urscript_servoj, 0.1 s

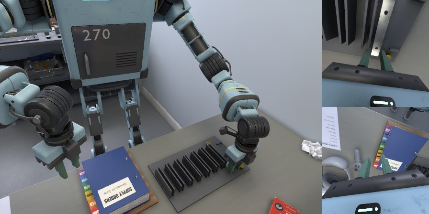R joints 87 43 -89 101 76 -82 -158, 459 -210 905, 0 -1 -100, -61 79 -1, 30. L joints 56 25 -38 56 42 -85 21, 548 327 763, -1 0 -100, -13 99 0, 28. Torso joints 495. Base. Camera 852 -145 1385, -71 35 -61, 39 92 7
servoj([1.5147, 0.7437, -1.5597, 1.7665, 1.3196, -1.4391, -2.7612]) # right
rq_move(185) # right
servoj([0.9711, 0.4376, -0.6717, 0.9697, 0.7351, -1.4777, 0.3601]) # left
rq_move(189) # left
set_torso([0.495])
set_base([0.000, 0.000, 0.0000])

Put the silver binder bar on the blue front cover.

servoj([1.5144, 0.7428, -1.5597, 1.7644, 1.3201, -1.4389, -2.7621]) # right
servoj([0.9694, 0.4344, -0.6682, 0.9564, 0.7377, -1.4611, 0.3505]) # left
rq_move(254) # left
